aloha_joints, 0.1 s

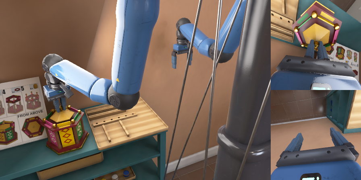R joints 6 21 88 0 -108 -6, 554 -264 1018, 0 0 -100, 0 100 0, 94. L joints 33 6 100 6 -93 -20, 464 437 984, 25 5 -97, -20 98 -1, 16. Torso joints 838. Base. Camera -410 458 1450, 82 -36 -44, -42 -91 -5
[0.571, 0.107, 1.752, 0.097, -1.620, -0.350, 0.17, 0.101, 0.362, 1.531, 0.000, -1.893, -0.101, 1.00, 0.838, 0.000, 0.000, 0.000]

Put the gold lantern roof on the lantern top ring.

[0.568, 0.104, 1.727, 0.095, -1.595, -0.350, 0.00, 0.102, 0.362, 1.531, 0.000, -1.893, -0.102, 1.00, 0.838, 0.000, 0.000, 0.000]
